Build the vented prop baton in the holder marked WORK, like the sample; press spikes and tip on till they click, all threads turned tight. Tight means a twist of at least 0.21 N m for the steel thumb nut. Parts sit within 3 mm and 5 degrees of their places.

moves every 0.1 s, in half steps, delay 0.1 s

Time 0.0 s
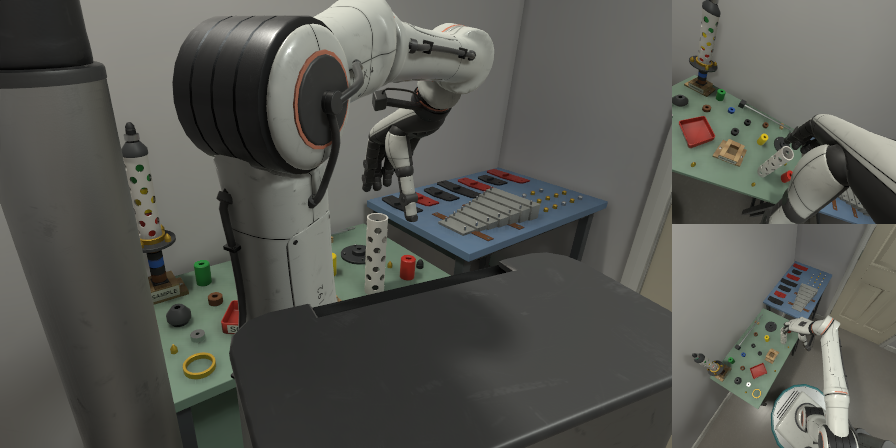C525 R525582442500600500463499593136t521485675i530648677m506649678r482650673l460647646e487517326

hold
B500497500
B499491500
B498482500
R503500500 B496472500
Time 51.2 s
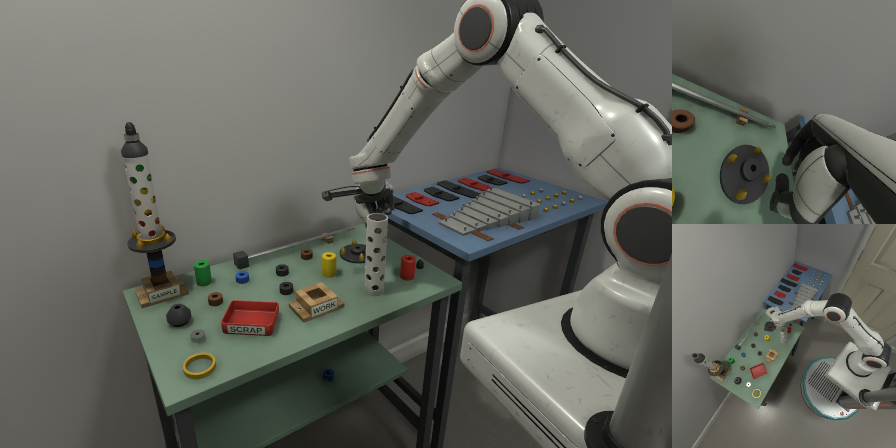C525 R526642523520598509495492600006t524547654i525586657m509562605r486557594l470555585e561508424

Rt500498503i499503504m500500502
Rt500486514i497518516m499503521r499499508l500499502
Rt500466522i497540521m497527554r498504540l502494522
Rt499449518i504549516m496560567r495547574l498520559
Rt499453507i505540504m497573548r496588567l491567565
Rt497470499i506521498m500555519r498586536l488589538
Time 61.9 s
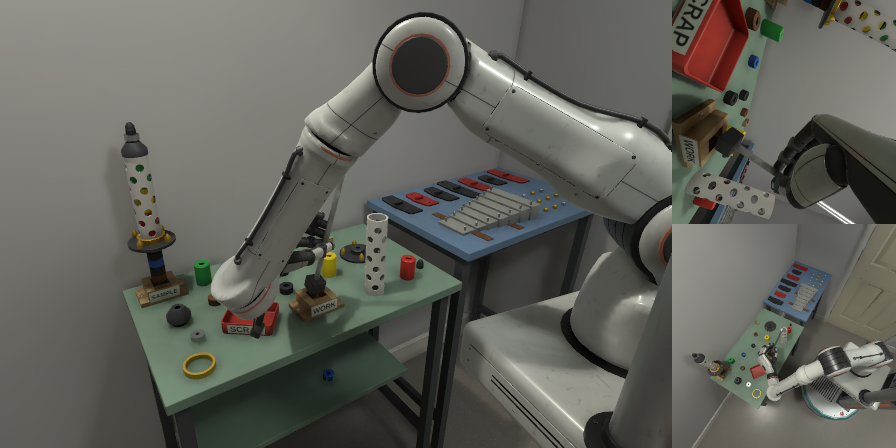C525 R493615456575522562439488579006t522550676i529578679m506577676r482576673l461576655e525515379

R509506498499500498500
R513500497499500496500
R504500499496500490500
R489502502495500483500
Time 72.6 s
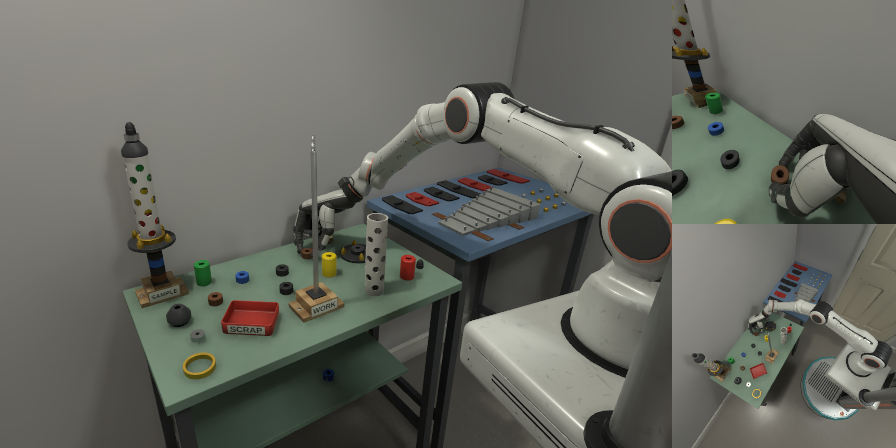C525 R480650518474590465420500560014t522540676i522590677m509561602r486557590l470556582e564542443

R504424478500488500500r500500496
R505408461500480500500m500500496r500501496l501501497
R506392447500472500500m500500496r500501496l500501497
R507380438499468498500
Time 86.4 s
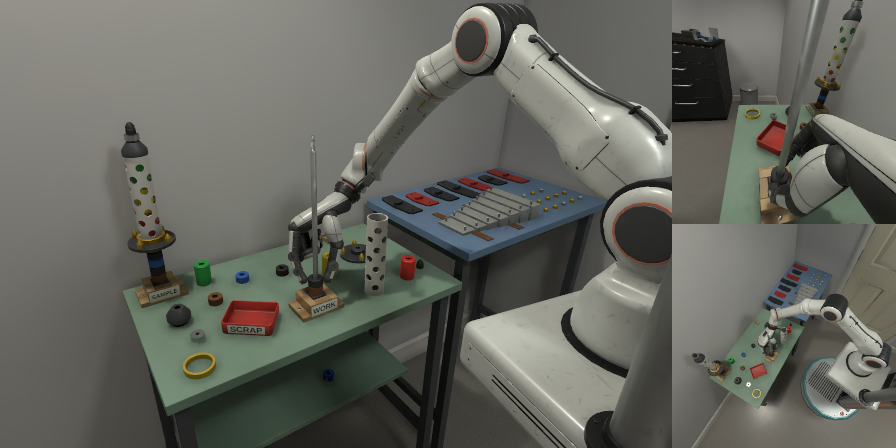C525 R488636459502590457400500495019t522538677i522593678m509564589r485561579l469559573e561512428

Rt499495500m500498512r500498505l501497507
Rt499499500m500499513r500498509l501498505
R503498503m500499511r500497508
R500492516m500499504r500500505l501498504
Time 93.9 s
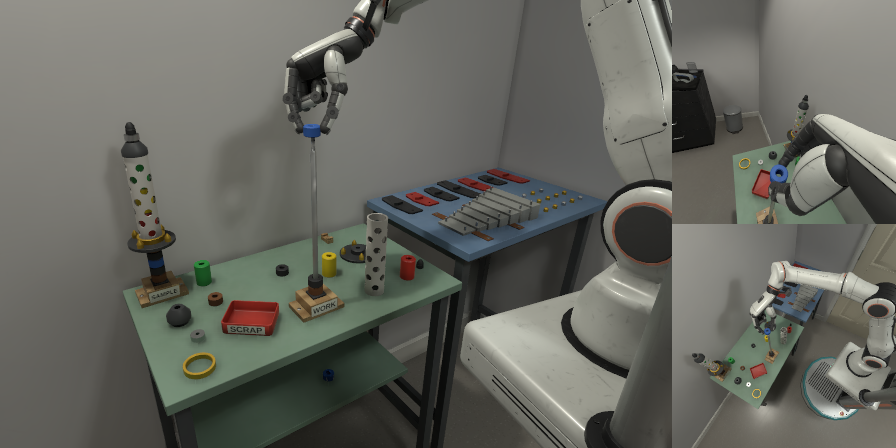C525 R488552459494590457401500512015t522541677i522590678m510564589r485561580l469559572e579482400

R503566497
R504572499
R503592500
R503614500
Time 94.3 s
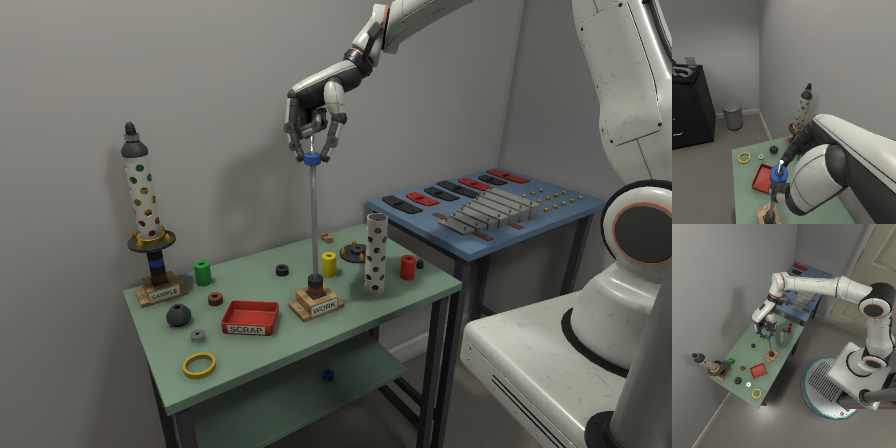C525 R488567459495590457401500512015t522540677i522590678m510564589r485561580l469559572e577483403

R503624497
R503626497
R503622497501500502500
R504624499
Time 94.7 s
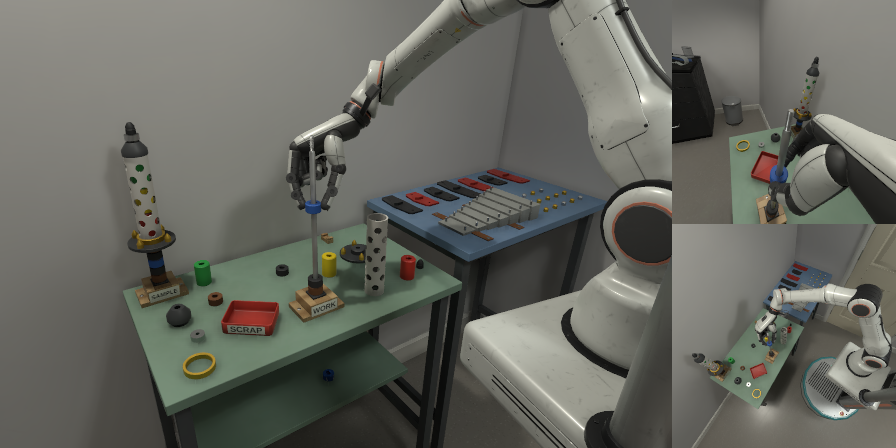C525 R488594459495590456401500512015t523540677i522590678m510564589r485561580l469559572e573489410

R503622500
R503610500
R502592499
R502572499
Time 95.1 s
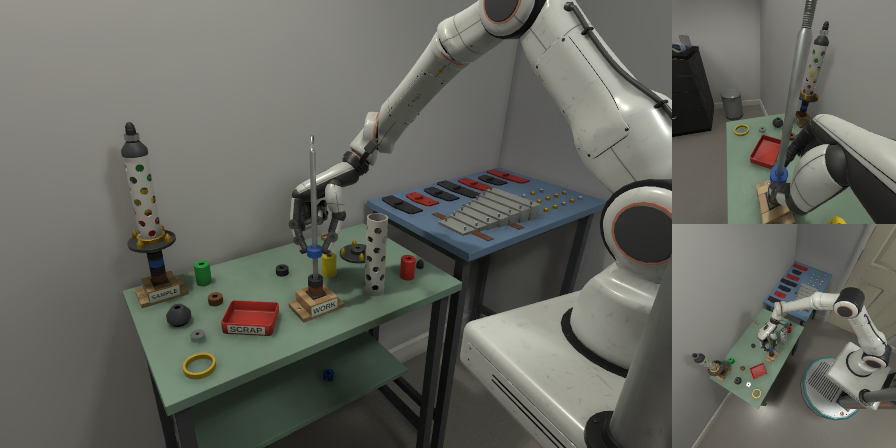C525 R488620459495589456401500512015t523540677i522590678m510564589r485561580l469559572e568499419

R502550499
R502532499503500500500t500511497i501489497
R502516499t500504499i500496499
R502506499t500499500i500501500
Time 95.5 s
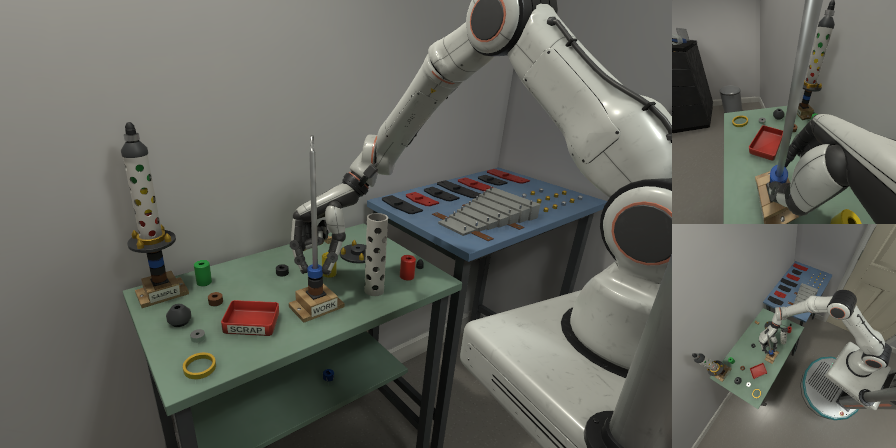C525 R488631459495590456401500512016t522540677i522590678m510564589r485561580l469559572e565505424

hold
Rt500498500i500502500
Rt500498500i500502500
Rt500495500i500506500m500499502r500499502l500499502
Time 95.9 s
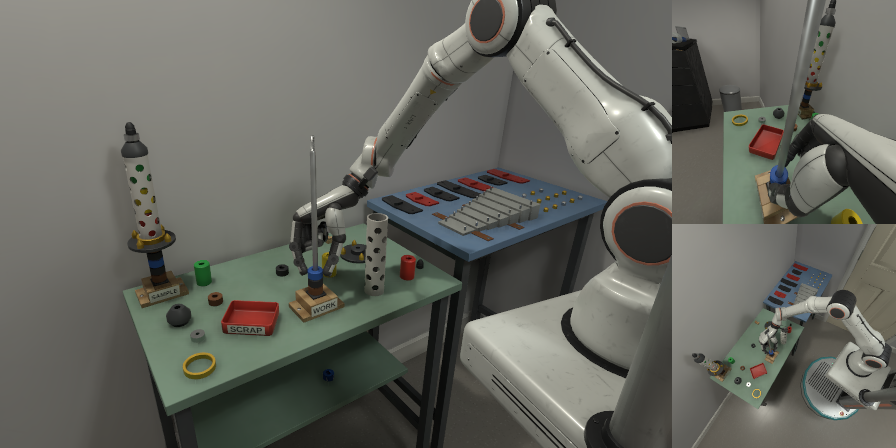C525 R488631459495590457401500512019t522538677i522592678m510564589r485561580l469559572e565505424

R503498500t500493500i500508500m499501505r500498506l500500504
Rt500496500m499499507r500498505l501497507
Rm499500508r500498509l502496506
R501496502m500499506l501498506
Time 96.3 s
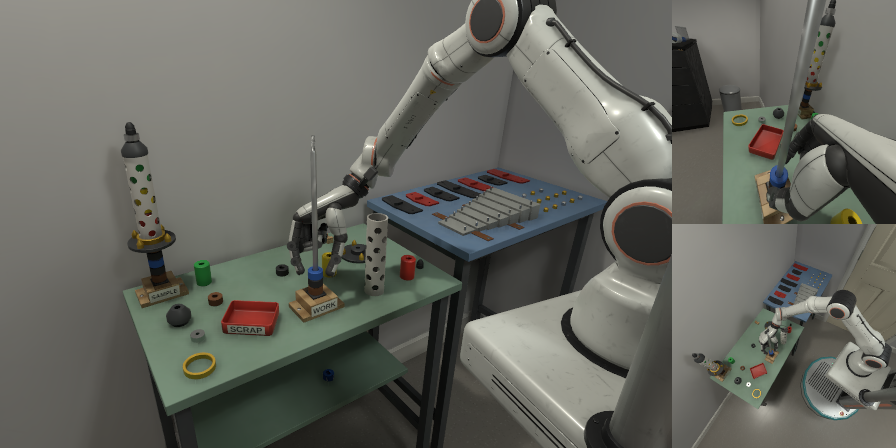C525 R488631460495590457401500512029t522532677i522600678m509564595r486559585l469557578e565505424

R503492516r500499507l501499505
R505488533m500500503r500500503l500500503
R502486554500502500500m500500503r500500503l501500502
R494492572500506500500t499501500m500500503
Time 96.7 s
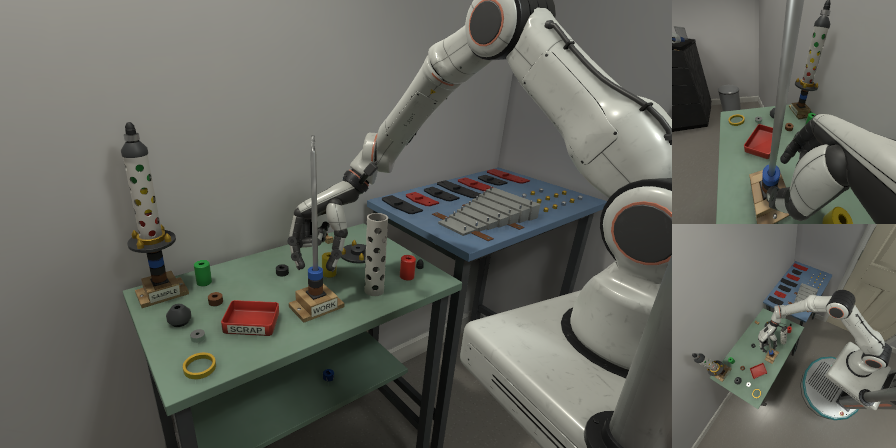C525 R488630465495590457401500512028t522532677i522601678m509563600r486557593l470555584e565506425

R473510585500510500500m500500503
R453528592500514500500m500500503
R445536588501516502500
R445536583503516503500m500499502
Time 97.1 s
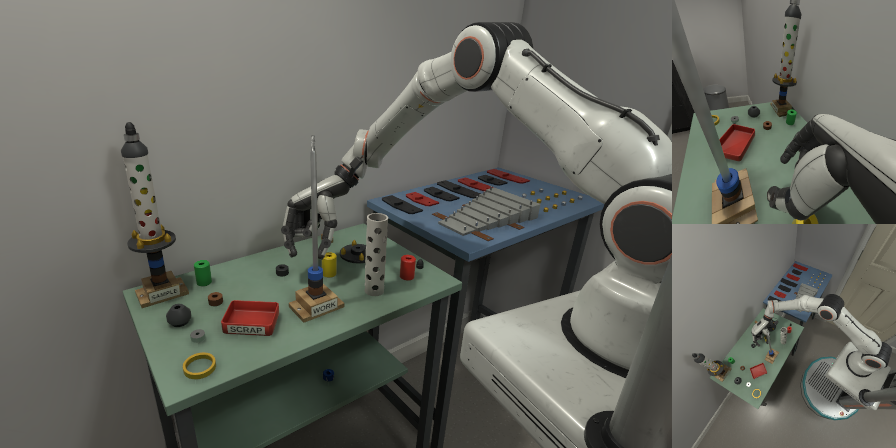C525 R481633483492589456402501520027t521533677i522601678m509563604r486557594l470556584e563519433

R452538566504514502500
R460538546504512502500
R472530522
R484522509503504503500
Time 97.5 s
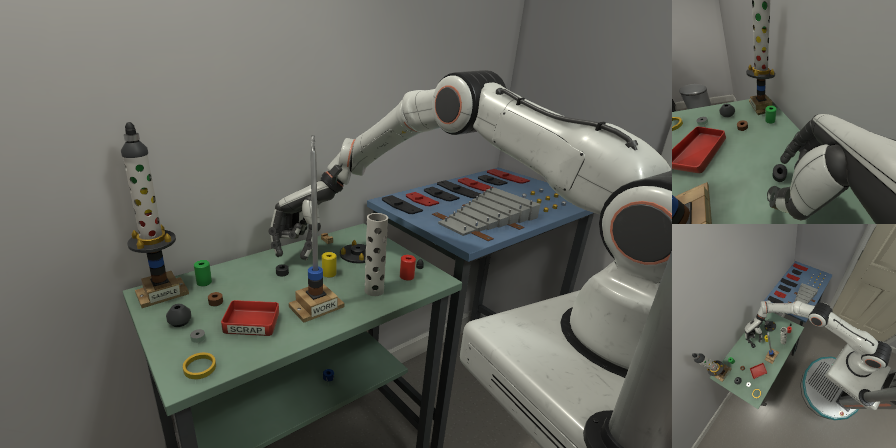C525 R471641496489590457404501528027t521533677i522601678m509562605r486557594l470556584e558537439

R493510501
hold
hold
hold
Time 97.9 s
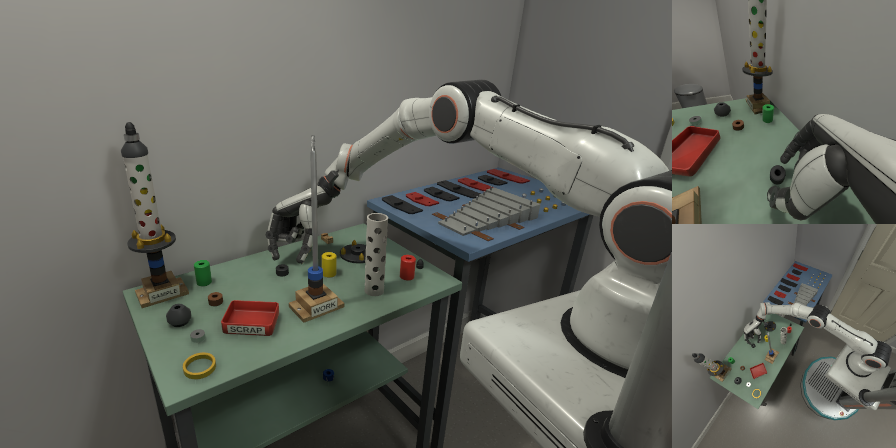C525 R469644497487590458404500529027t521533677i522601678m509562605r486557594l470556584e557541439

R502498499
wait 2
R489512496
R478526496t500504500i499496500
R480536496t500506500i499494500
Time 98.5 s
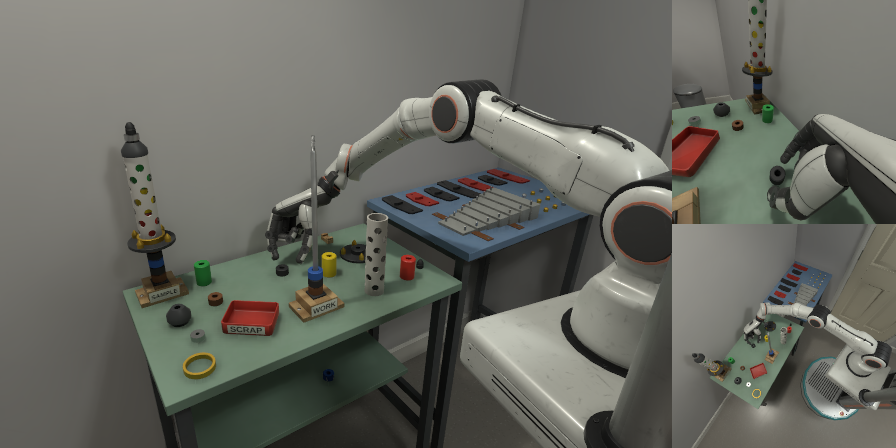C525 R468644497487590458404500529027t521533677i522601678m509562605r486557594l470556584e557542439

R490532498i500494500
R499520498t500505500i500493500
R500506500t500505500i500493500
R503500500t500505500i500493500
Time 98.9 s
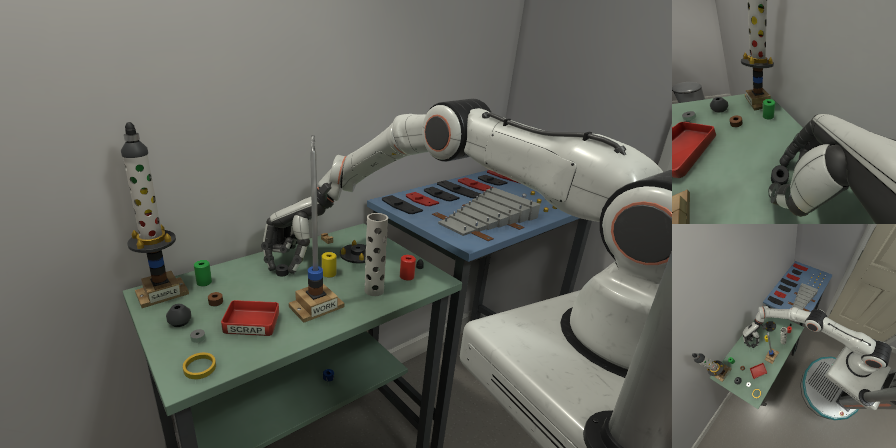C525 R465651496487590458404500529018t521539677i521595679m509562605r486557594l470556584e555550439

Rt500502499i500496499
Rt500508498i501491497m500500498r500500497l500500498
Rt501513496i502486495m500499495r500500496l500500496
R502494499t501516496i502485496r500500496l501500496
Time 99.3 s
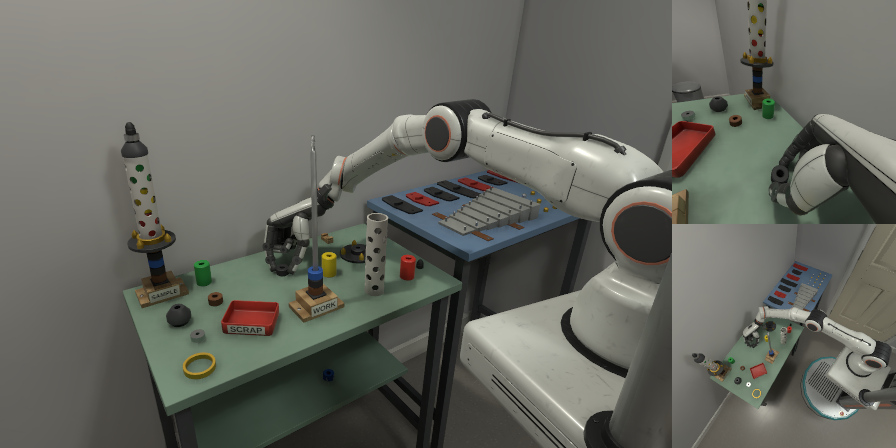C525 R465652496487590458404500529015t521540677i521591678m509562605r486557593l470556584e555550439

R502478499t501517496i502485496m500500495r500500496l501501496
R503458497m500500495r500500496l501501496
R508434491t502516496r500501496
R513416481m500500496r500501496l500501497
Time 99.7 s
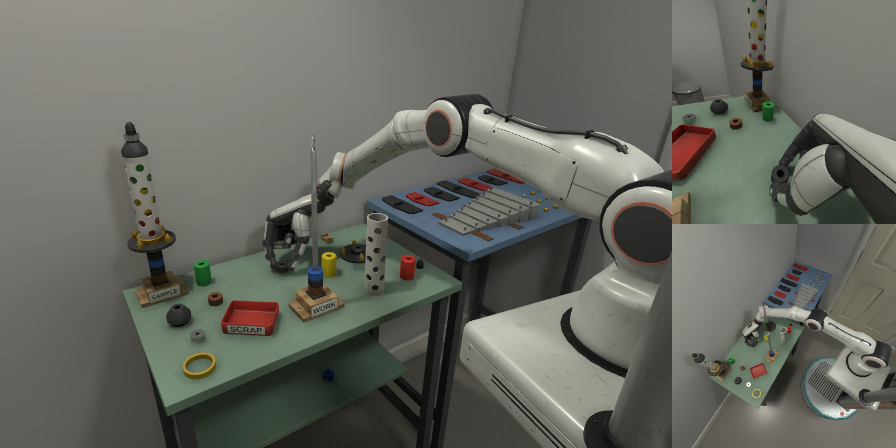C525 R465648496487590458404500529013t521541677i521590678m509562599r486557588l470557579e555546439

R517406474m500500496r500501496l500501497
R522400467
R525390465499500498500m500500496r500501496l500501497
R527380463
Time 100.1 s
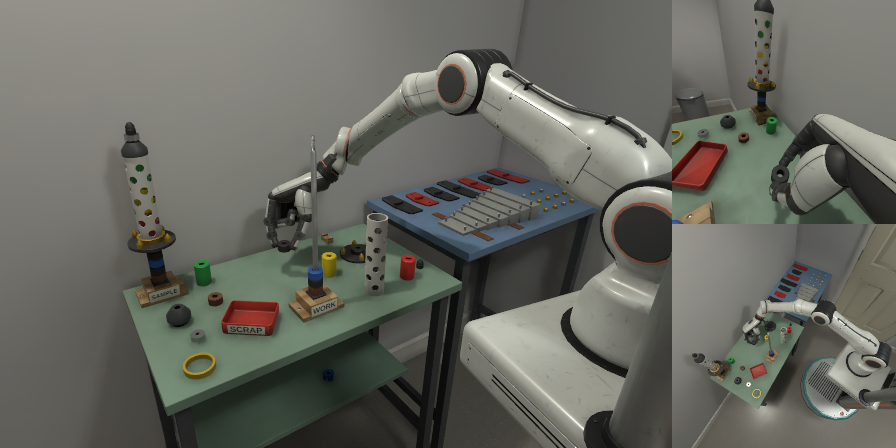C525 R468629491486590459404499530013t521542677i521590678m509561594r486558583l470558575e558526434

R528376465m500501497r499501497l500501498
R528376468m500502498r499502498l500501499
R526376469
R525376468
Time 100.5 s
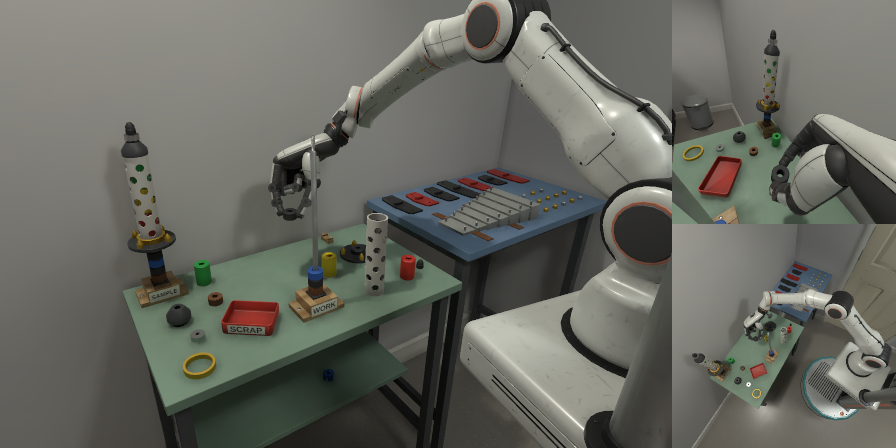C525 R474603484486590459405499530014t521542677i521590678m510562590r486559580l469559572e565505424

R526376466
R527374463
R528376462
R527376461
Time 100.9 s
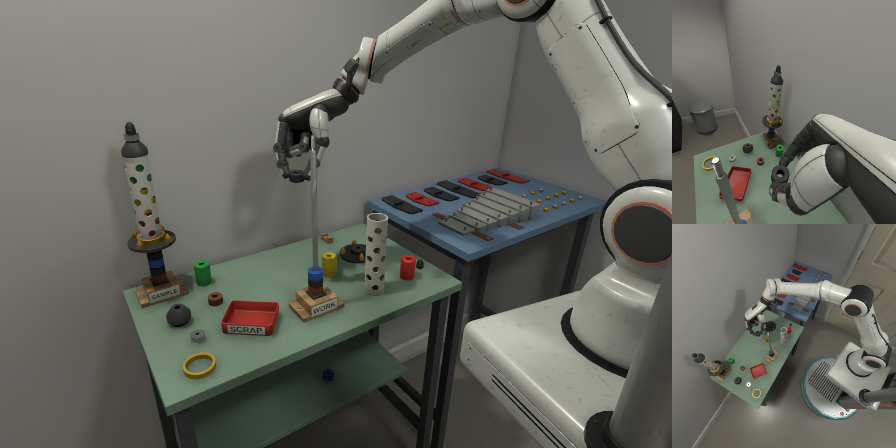C525 R479577477486590459405499530014t521542677i521590678m510563589r485560579l469560572e572492413

R527384455
R529394451
R528418444
R526446445
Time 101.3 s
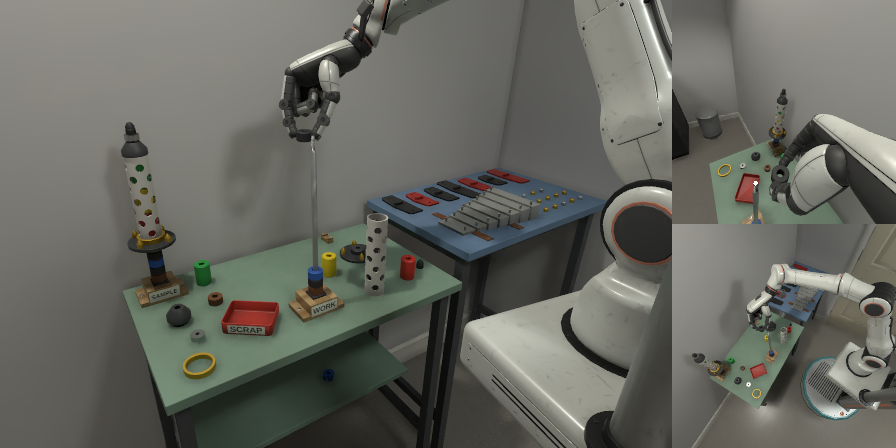C525 R485553468486590459405499530014t521542677i521590678m510563589r485560579l469560572e579482401

R518476457
R512498474
R505506488
hold
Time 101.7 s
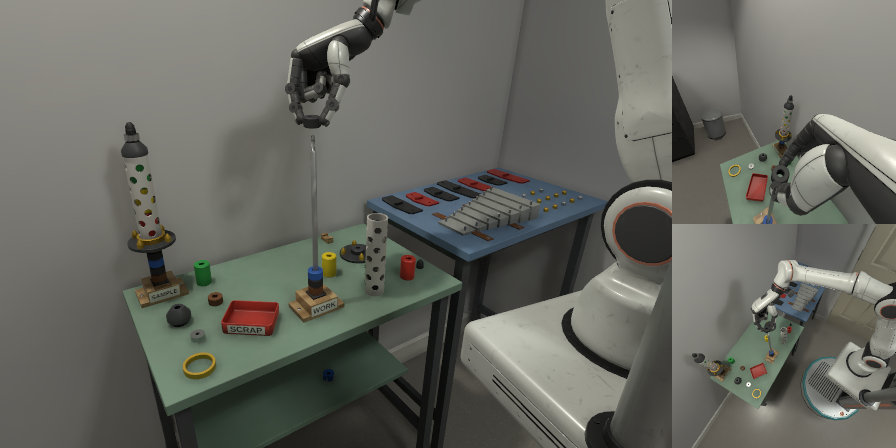C525 R488547459487590459405499530014t521542677i521590678m510563589r485560579l469560572e583478393

hold
hold
hold
hold
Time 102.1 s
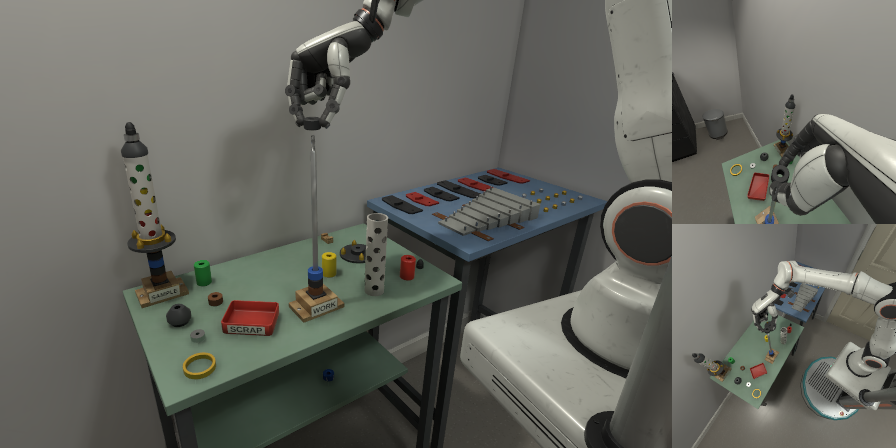C525 R489547459487590458404500529014t521542677i521590678m510563589r485560579l469560572e583478393

R502514499499500498500
R502530499499500496500
R500546497
R502552499
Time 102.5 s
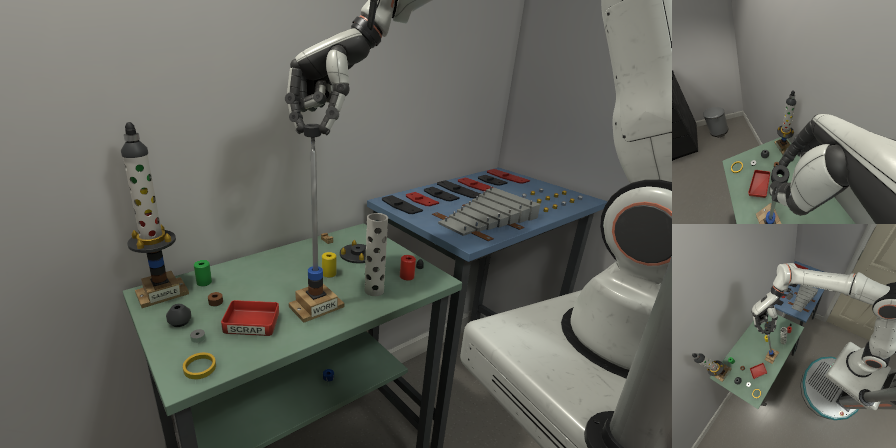C525 R488552459489590457404502529014t521542677i521590678m510563589r485560579l469560572e583478394

R503562497
R504566499
R504584499
R503606500
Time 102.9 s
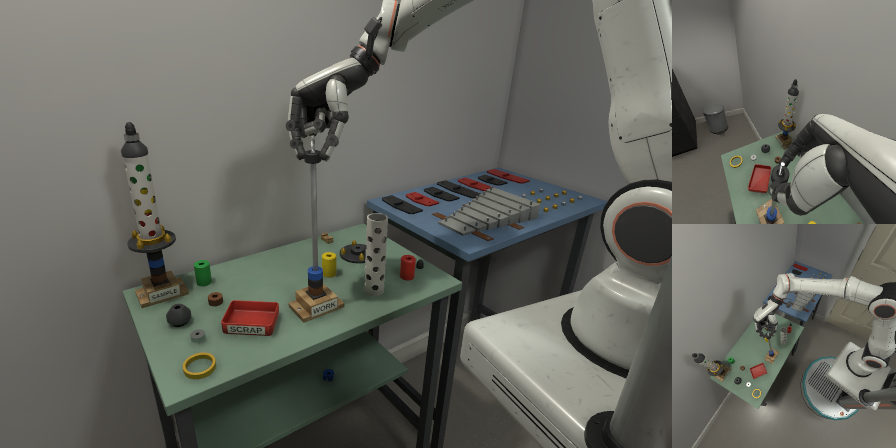C525 R488566459489590457404502529014t521542677i521590678m510563589r485560579l469560572e581480396

R502618499
R503620497
R504618499
R503618500
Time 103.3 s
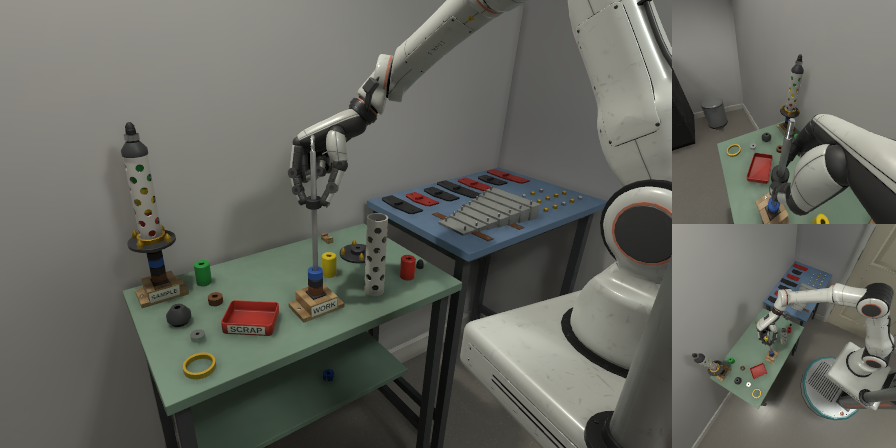C525 R488592459489590457404503529014t521542677i521590678m510563589r485560579l469560572e577484404

R502614499
R503606497
R502586499
R503568500t503516496r500501500
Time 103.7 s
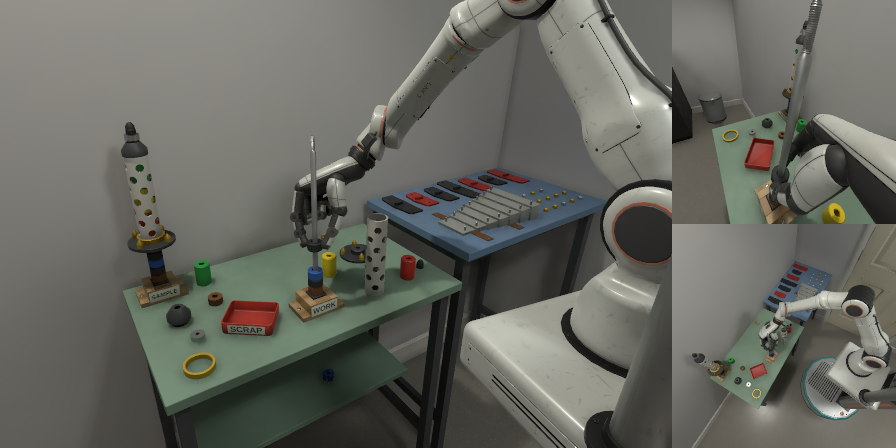C525 R488616459489590457404503529014t521542677i521590678m510563589r485560579l469560572e571492413

R503546500
R503528500501500502500t502512497i501489497
R502516499t500504499i500496499
R502506499t499500500i500501500r500499500
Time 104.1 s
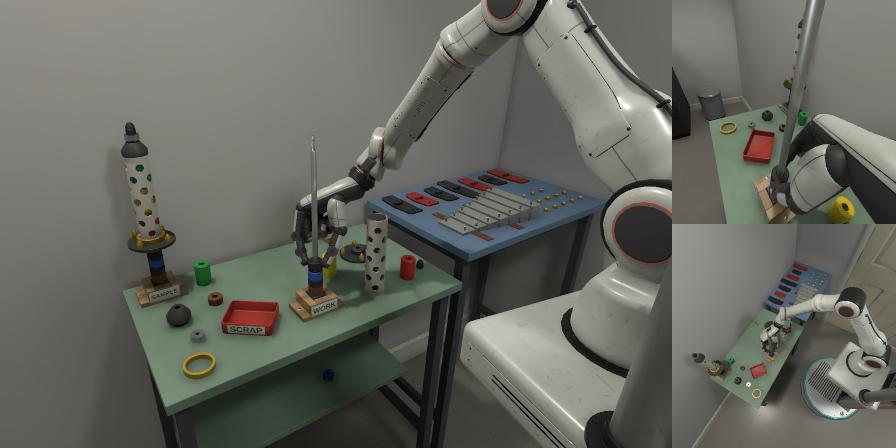C525 R488626459489590457404502529014t522541677i521591678m510563589r486561580l469560572e568498418

Rt499499500i500501500
Rt500498500i500502500
Rt500498500i500502500
Rt500495500i500506500m500499502r500500502l500499502
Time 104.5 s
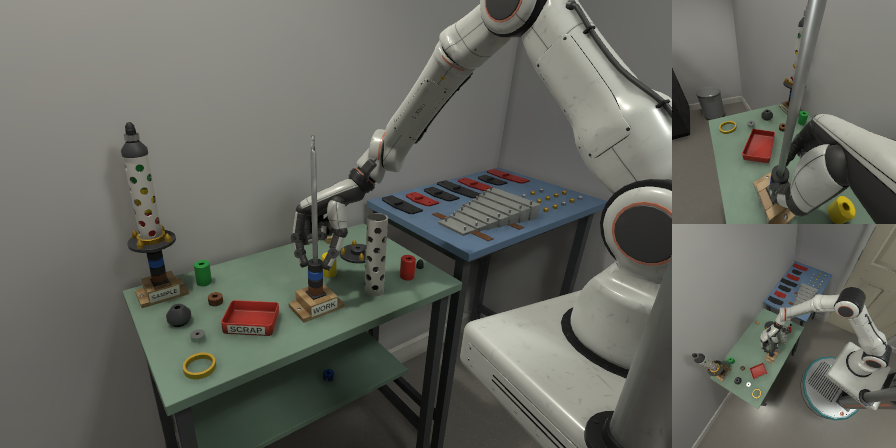C525 R488626459489590457404502529018t521539677i521593678m510563589r486560580l469560572e568498419

Rt500494500i500507500m500497505r500500505
Rm499499510r500499505l501497507
Rm499498510r500498509l501498504
R503498503m499500509l501498507
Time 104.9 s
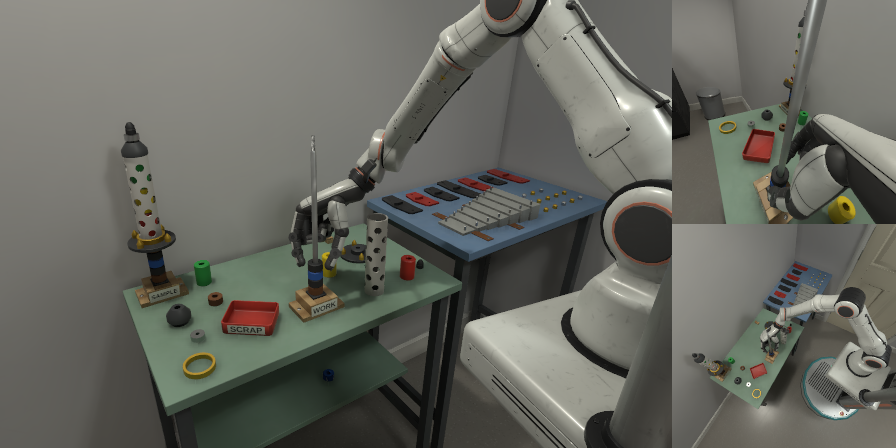C525 R488626459489590457404502529026t521533677i521600678m509561597r486559585l469557577e568498418

R507492517m500500503r500499507l501499506
R512484532m500501503r500500503l501499506
R510478545499504498500m500501503r500500503l500500503
R501478547496508493500l500500501
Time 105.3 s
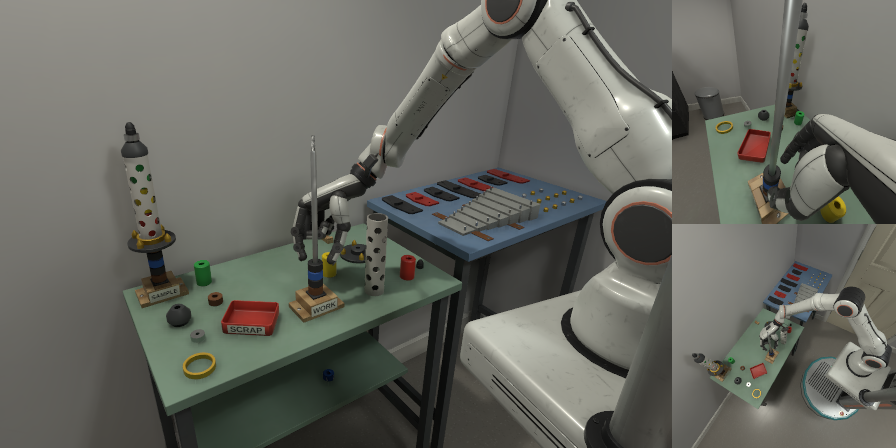C525 R490624464489590457404502529027t521533677i521601678m509561603r486557593l470555584e568499420

R473474545492518485500m500501502
R444470539489526478500
R421466532488532474500
R412468524489536472500
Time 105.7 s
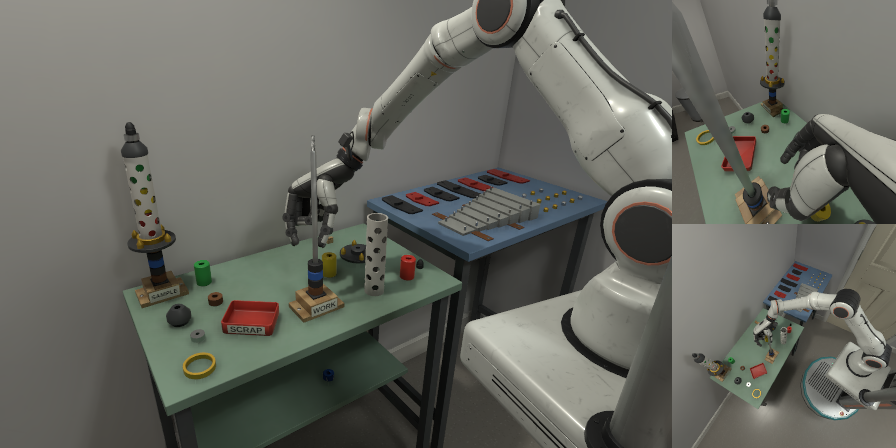C525 R482619473493587452411517542027t521533677i522601678m509561605r486557594l469556584e566502421

R400470513496540474500
R394476503500542476500
R390480490504542480500
R391484481508542482500
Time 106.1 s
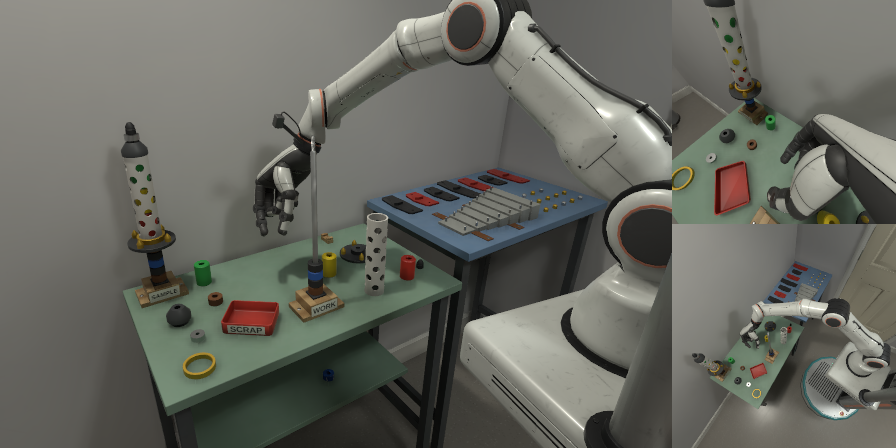C525 R461614475495586449432535565027t521533677i522601678m509562605r486557594l469556584e555507419

R393492472512544487500
R402502467515544490500
R422516462517542495500
R440528462518542500500
